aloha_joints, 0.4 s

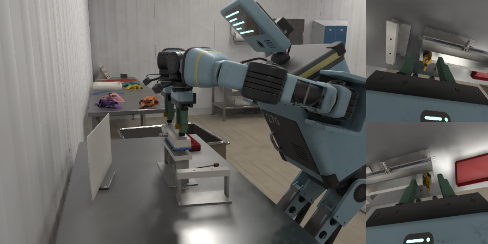R joints 135 28 -91 92 -76 96 -115, 523 -119 203, 0 0 -100, 0 -100 0, 50. L joints 133 24 -89 90 -77 96 -113, 522 92 203, 0 -1 -100, 1 -100 1, 50. Torso joints 379. Base. Camera 756 1099 449, -22 -95 -22, -97 23 -1
[2.327, 0.424, -1.552, 1.575, -1.341, 1.682, -1.964, 0.45, 2.351, 0.488, -1.588, 1.606, -1.326, 1.673, -2.014, 0.45, 0.379, 0.000, 0.000, 0.000]

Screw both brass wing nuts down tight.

[2.343, 0.367, -1.541, 1.476, -1.333, 1.708, -2.000, 0.45, 2.367, 0.489, -1.576, 1.545, -1.319, 1.706, -2.071, 0.45, 0.379, 0.000, 0.000, 0.000]
